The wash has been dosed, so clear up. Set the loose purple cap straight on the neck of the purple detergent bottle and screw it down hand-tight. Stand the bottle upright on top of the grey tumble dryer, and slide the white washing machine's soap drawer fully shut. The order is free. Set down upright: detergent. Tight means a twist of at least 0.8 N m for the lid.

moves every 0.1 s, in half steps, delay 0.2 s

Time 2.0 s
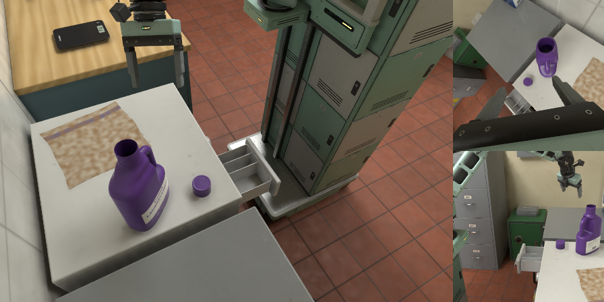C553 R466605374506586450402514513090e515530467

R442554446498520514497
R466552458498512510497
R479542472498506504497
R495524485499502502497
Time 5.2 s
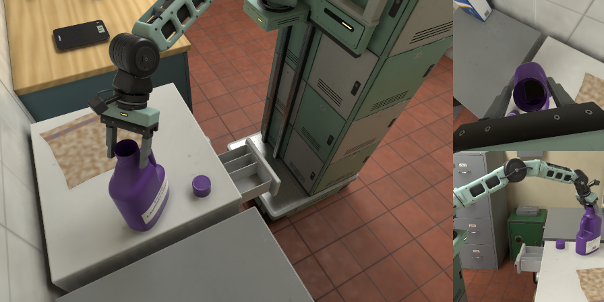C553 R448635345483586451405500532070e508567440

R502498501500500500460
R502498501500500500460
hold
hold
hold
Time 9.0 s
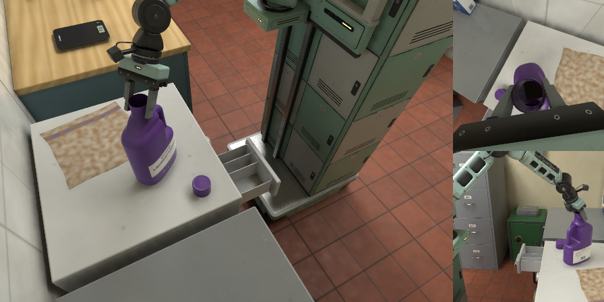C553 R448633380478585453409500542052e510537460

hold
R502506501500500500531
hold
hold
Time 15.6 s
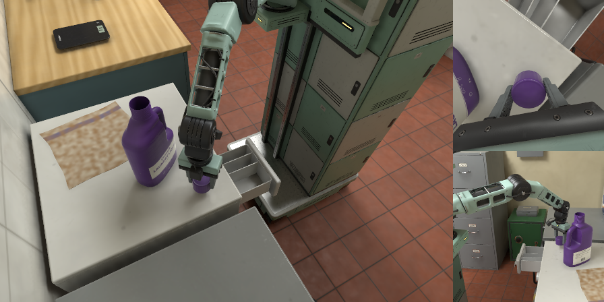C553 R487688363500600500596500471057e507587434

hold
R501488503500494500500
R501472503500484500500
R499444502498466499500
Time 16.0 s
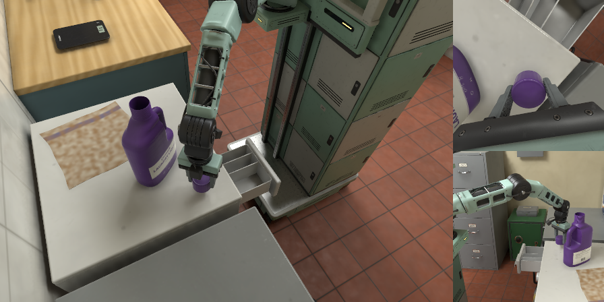C553 R487687363500600500596500471057e507587435

R501422503500450500500
R499396502500434500500
R500384504500426500500
R498374504500420500500
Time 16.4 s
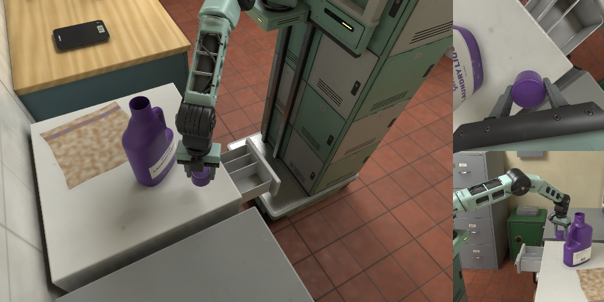C553 R486678363500600500600500490057e506580437

R500374504500418500500
R498374504502418501500
R498374504500418500500e491456527
R498374504500416500500e492462525
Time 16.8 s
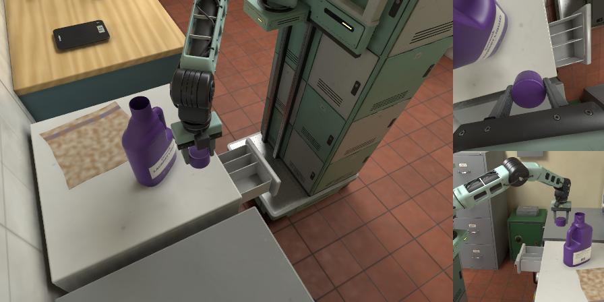C553 R486653364500600500588500547057e504568442

R492378508500416500500
R479382519502406501500
R463398532500400500500
R441424549500398500500
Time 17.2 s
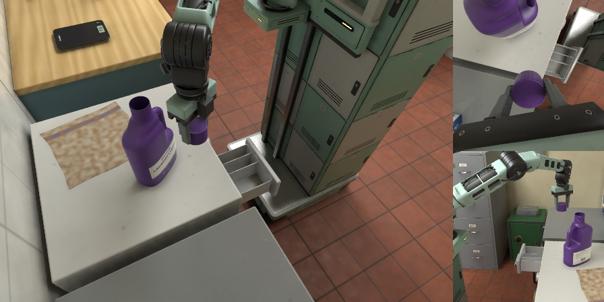C553 R485629365500600500550500587057e503559447

R424452559500400500500
R414482566502410501500
R413496568500420500500
R419506566500430500500
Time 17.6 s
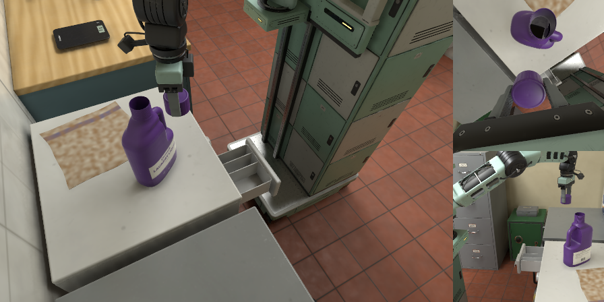C553 R473616374500600500486500599057e497554455

R428506559500438500500
R450504542500454500500
R470502526500470500500
R486500514
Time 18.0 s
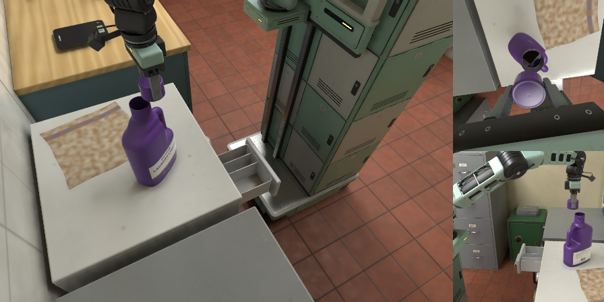C553 R459617385500600500448500585057e488553465

hold
hold
hold
hold
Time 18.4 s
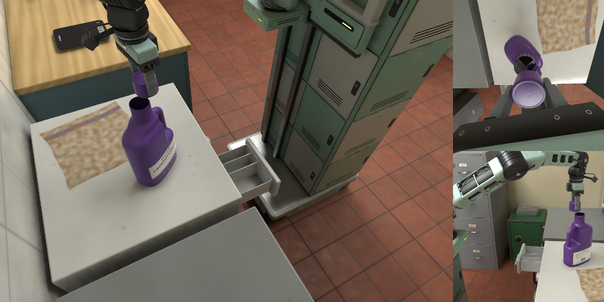C553 R454618388500600500437500578057e486553467

hold
R503498499500498500500
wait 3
R495502491
R485506483
R477516477
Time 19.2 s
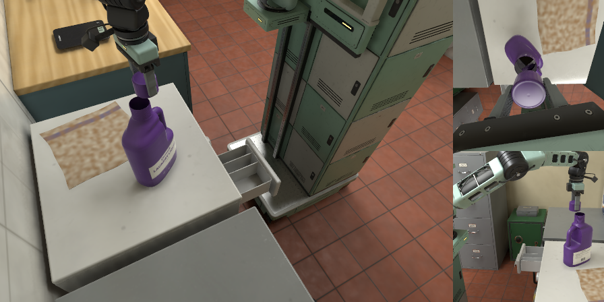C553 R454618388500600500436500577057e486553467

R478522480
R486526486
R496528494
R500530500
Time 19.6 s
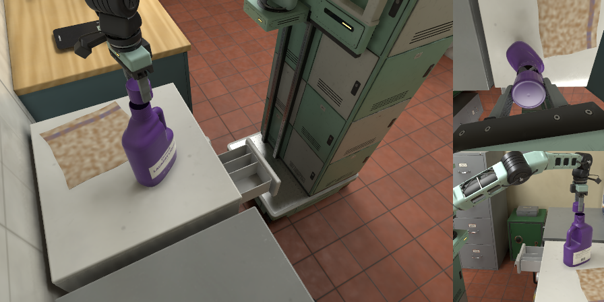C553 R450620384501600500436500577057e485559462

R502532501
R502540501
R502554501
R502562501
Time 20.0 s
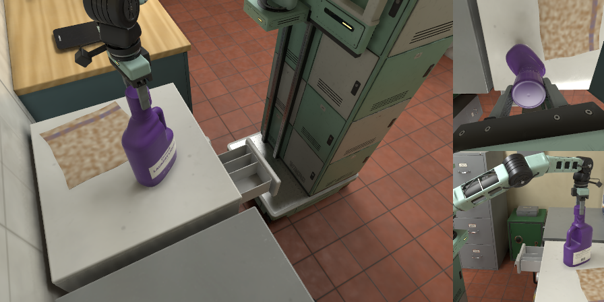C553 R449624384499600500436500577057e485561461

R502566501500500494490
R503518499497502497490
R506506502498500499490
hold
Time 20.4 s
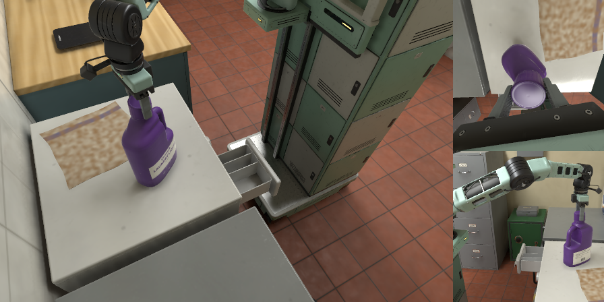C553 R449632383499600501436499577058e484564461

hold
hold
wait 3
R502506501502524501500
R502508501502550501500e501504498
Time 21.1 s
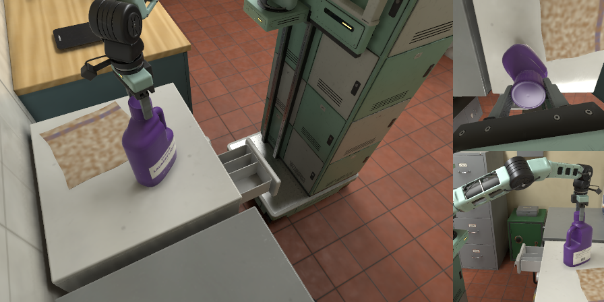C553 R449632384500600499436501577058e483563462

R504510502500586500500
R503512503502610501490
R504516502502626501490
R504518502502628501490
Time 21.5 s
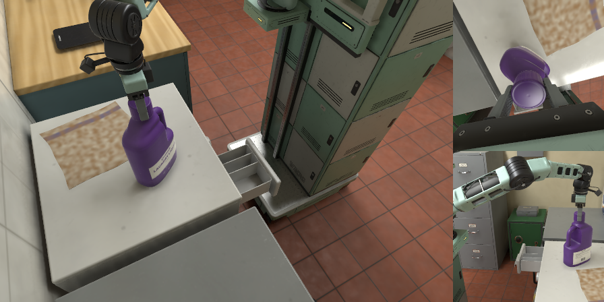C553 R449633384500600499461501592057e483563461

R506518502503630499500
R506518502503630499500
R506518500503628499500
R506518500503632499500
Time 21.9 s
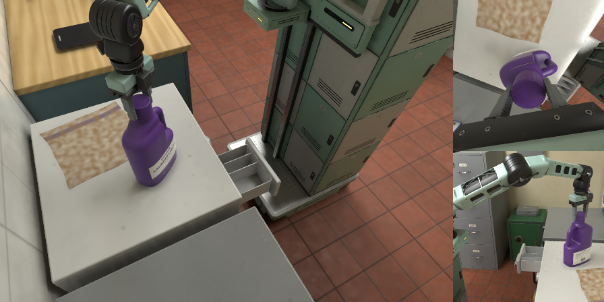C553 R449633384500600499551501586057e486561460

R506518500501630498500
R508518501501630498500
R508518501502630496500
R508518501500630496500
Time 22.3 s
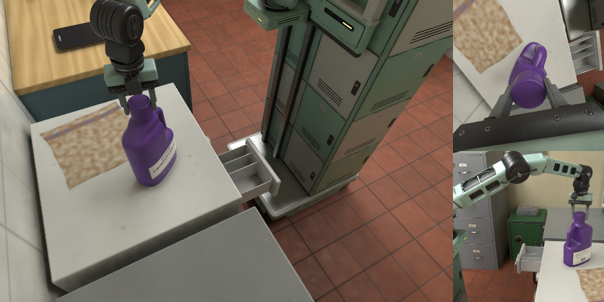C553 R449633384499600499598501519057e490559458

R508518501499630497500e509502489
R508518501499628497500
R508518501499632497500
R507518499497632497500
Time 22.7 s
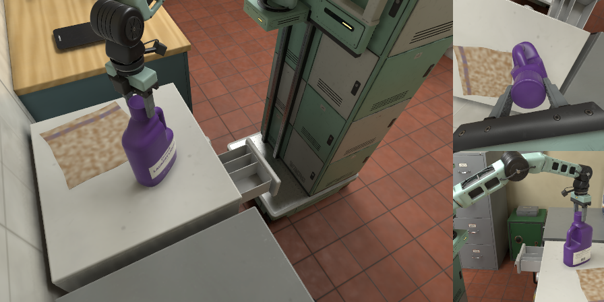C553 R449633384498600500579501439057e493558455

R507518499497630497500
R507518499496628498500
R507518499498630499500
R507518499498630499500
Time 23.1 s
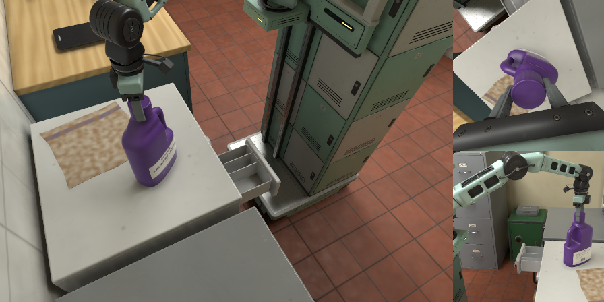C553 R449633384499600501506501400057e496558453

R506518500498632499500
R506518500498622499500
R504516500497584501500
R503516499497540501500
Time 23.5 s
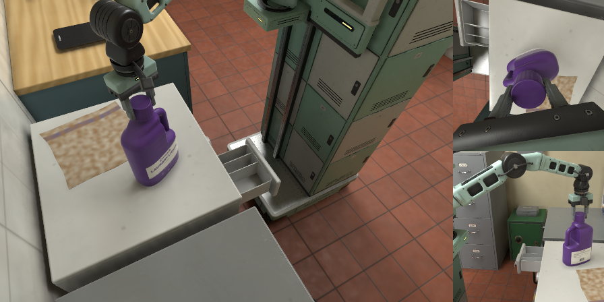C553 R450633384500600501429501430057e500558450

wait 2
R501512498
R501508498
R501504498497500501500
R501500498497500501514
hold
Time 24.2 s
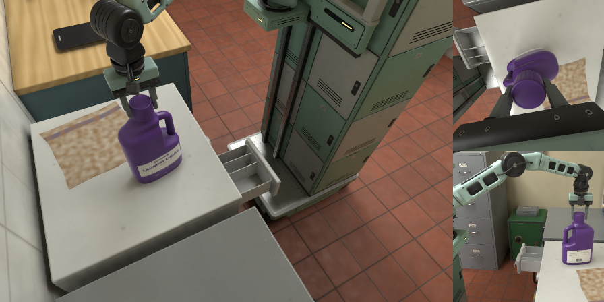C553 R450633384500600501413501450057e501558449

hold
hold
hold
hold
R504494502500498500500
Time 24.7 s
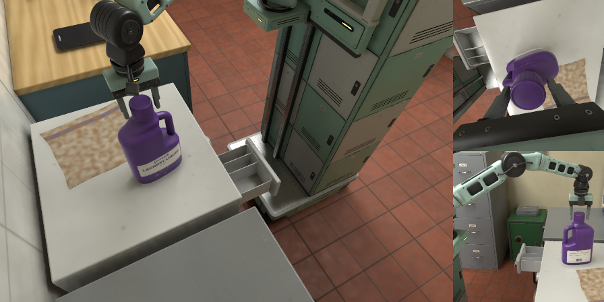C553 R450634384500600500413500450071e501558449

R504488502500488500500
R504480502500476500500
R504464502500456500500
R504456502500442500500
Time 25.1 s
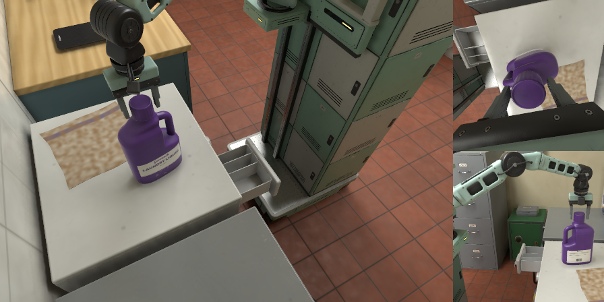C553 R450633384500600500416500446071e501557449

R504456502500446500500
R501470503500458500483
R502484501500466500500
R502494501500468500466
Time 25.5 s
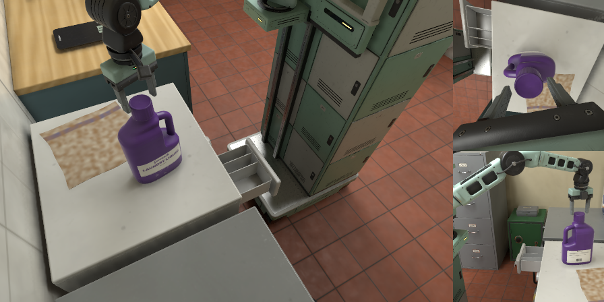C553 R450626384500600500438500422071e501555451

R504498502500468500500
R504498502500470500500
R504498502500480500500
R502500501
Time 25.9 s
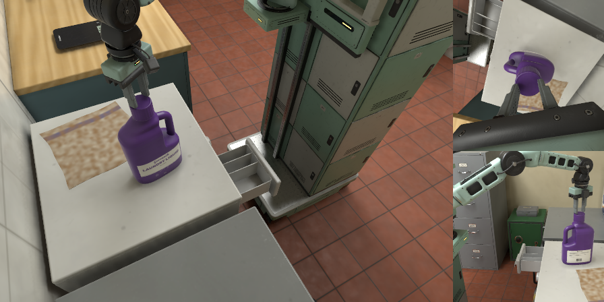C553 R450624384500600500456500410037e500555452

R502506501
R502514501
R504520502
R504524502
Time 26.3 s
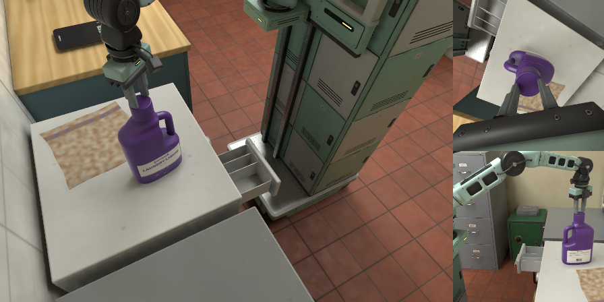C553 R450625384500600500462500408037e500555452

R503530503500500500500
R503536503
R503538503
hold
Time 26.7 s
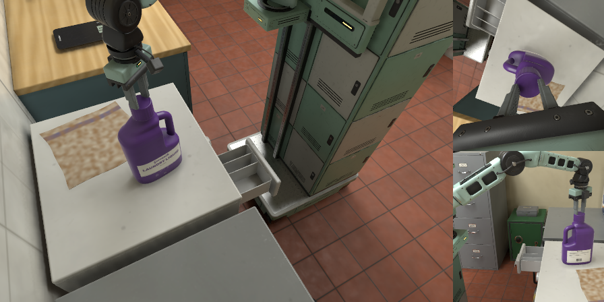C553 R450626384499600499462499408037e500555452

hold
R503540503501504498500
R504542502501508498500
R503544503501514498500
R503548503503520499500
R503550503503526499500
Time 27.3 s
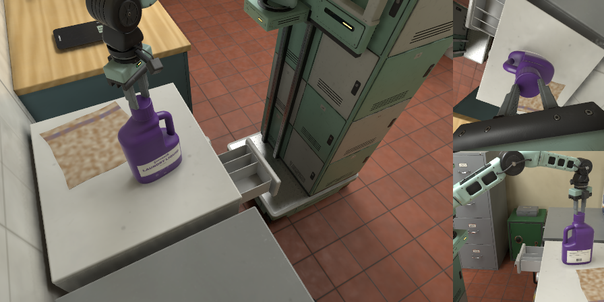C553 R450626384499600499460499409037e500555452

R506552502501528498500
R504554502501530498500
R504556502501530498500
R504558502501530498500
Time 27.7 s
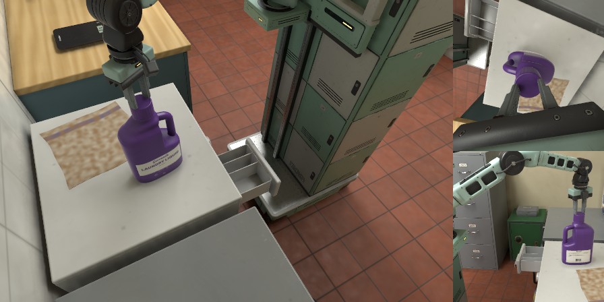C553 R450626384499600499447499415037e500555452

R504558502501528498500
R504560502501528498500
R502560501503526499500
R502562501503524499500
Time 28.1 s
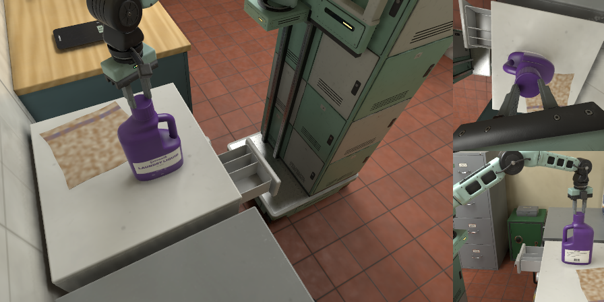C553 R450626384499600499433499425037e501555451

R502562501501520498500
R501562503501516498500
R503562503501512498500
R503562503503510499500
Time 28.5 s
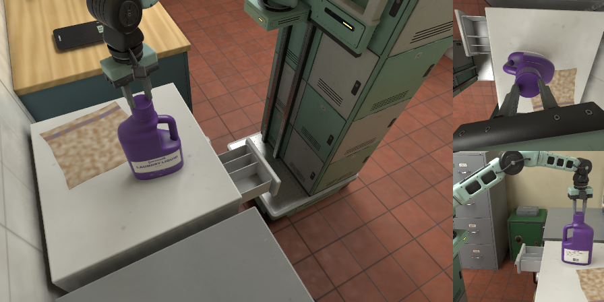C553 R450626384499600499426499433037e502555451

hold
hold
R504564502503510499500
R504566502503516499500
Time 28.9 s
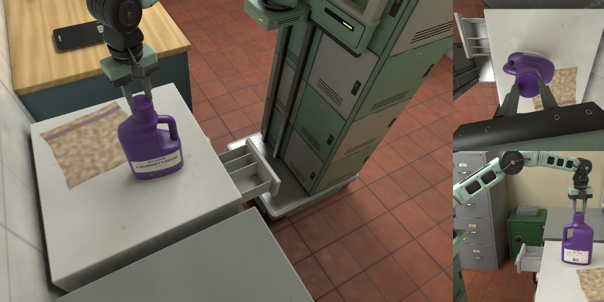C553 R450626384500600499424499436037e502555451

R502566501501522498500
R502568501501526498500
R501568503503528499500
R503570503503526499500
